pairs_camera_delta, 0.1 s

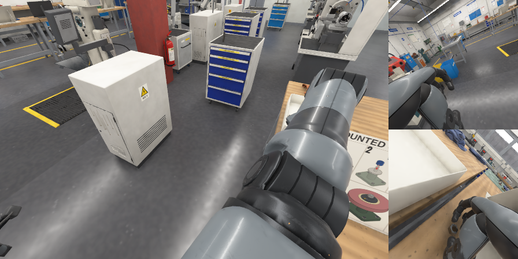R 538 121 801, 0 76 65, 97 17 -19, 17, tips 18 23 107, 26 69 109, 6 44 75, -13 41 67. L -484 269 375, -23 53 82, 96 24 12, 26, tips 17 -17 108, 27 -76 109, 6 -44 75, -13 -40 66. Base. Head -49 43. Camera 1502, 0 -73 -68

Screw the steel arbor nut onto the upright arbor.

R: position x=+0 y=+1 z=+0 grip=-7 thumb thumb_x=+0 thumb_y=+5 thumb_z=+0 index index_x=+0 index_y=-5 index_z=+0 middle middle_x=+0 middle_y=+0 middle_z=+0 ring ring_x=+0 ring_y=+0 ring_z=+0 | L: position x=+0 y=+0 z=+0 grip=+1 thumb thumb_x=+0 thumb_y=+1 thumb_z=+1 index index_x=+0 index_y=+0 index_z=+0 middle middle_x=+0 middle_y=+0 middle_z=+0 ring ring_x=+0 ring_y=+0 ring_z=+0 | base forward=+0 left=+0 turn_left=+0.0 | head pan=+0.1 tilt=+0.0
